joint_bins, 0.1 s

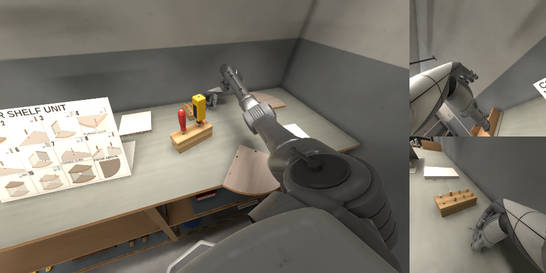R joints 50 44 -1 48 75 -87 -30, 735 -463 4, -19 35 -92, 87 48 0, 5, tips 17 35 122, 19 66 124, 7 47 80, -11 43 71. L joints 40 42 16 123 15 -86 9, 643 496 391, 69 32 -65, -68 -2 -73, 104, tips 9 10 133, 25 -112 135, 7 -113 135, -11 -113 131. Torso joints 632. Base. Head -33 45. Camera 124 -44 513, 59 -38 -72, -54 -84 0

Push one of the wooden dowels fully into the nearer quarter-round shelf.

129 128 128 125 128 128 126 13 128 128 128 128 128 128 128 128 128 128 128 128 128 128 128 128 128 128 128 255 128 128 128 128 128 128 128 128 128 128 128 128 128 128 128 128 128 128
